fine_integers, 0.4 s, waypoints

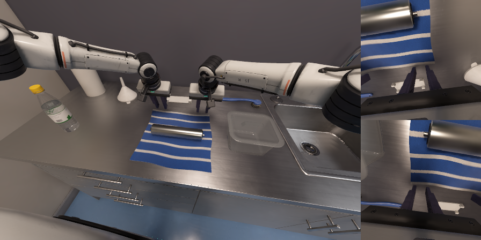R 635 9 952, 37 2 -93, -6 100 0, 32. L 624 217 951, 37 2 -93, -5 100 0, 32. Base. Camera 150 17 1350, 69 15 -71, 21 -98 0
63453,893,95214,-831,27588,143,3170,62384,21668,95119,-731,27566,94,3213,0,0,0

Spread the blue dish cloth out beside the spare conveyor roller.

63368,971,92422,-714,27638,118,3171,62358,21634,92263,-931,27638,67,3213,-19,8,2
